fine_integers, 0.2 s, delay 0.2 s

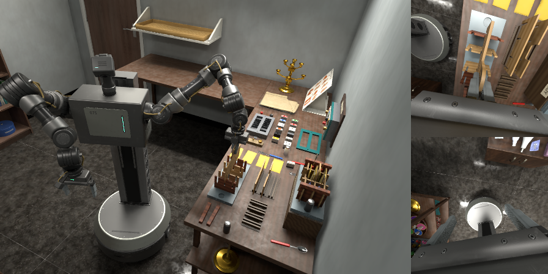R 455 -35 161, 0 0 -100, 0 -100 0, 110. L 164 649 225, 1 0 -100, 38 93 0, 5. Base. Camera 1221 489 1063, -81 0 -58, -4 100 6
45495,-3525,16133,31412,3,0,11000,16393,64944,22459,6007,30735,42,525,0,0,0

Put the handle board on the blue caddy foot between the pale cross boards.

45521,-3548,16118,31416,2,-1,11000,16456,64884,21436,6008,30735,65,2,1,-3,-1
